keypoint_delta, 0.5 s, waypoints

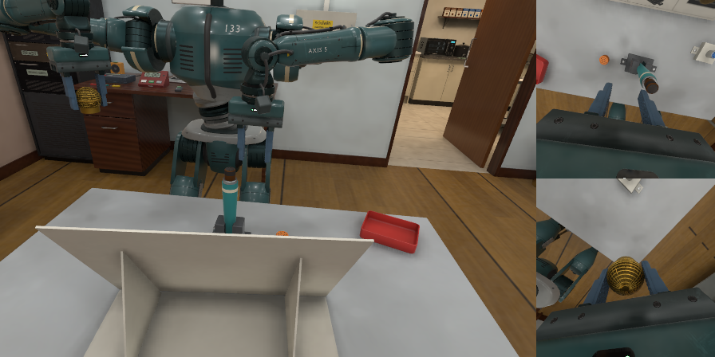R -413 195 743, 0 100 -1, -68 0 -74, 53. L -15 267 643, -1 100 0, -100 -1 8, 46. Base. Camera 506, 2 45 89, 100 -5 0

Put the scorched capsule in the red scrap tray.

R500500500493500493506500507 L446509500500500502500500502 B500500500
